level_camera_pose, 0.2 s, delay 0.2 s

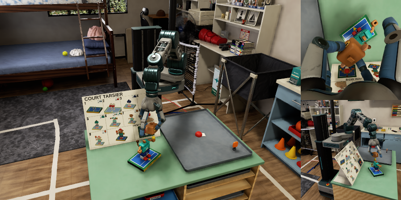R 5 651 935, -1 98 -19, -88 8 47, 39, tips 0 -30 156, 98 0 155, 0 29 157, -98 0 156. Base. Camera 839, 0 47 88, 100 0 0
R501663484499598481412508547039t500500500i500500500m500500500r500500500 B500500500

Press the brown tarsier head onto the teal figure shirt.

R492666474500600499421501561024t500522489i501500500m500465480
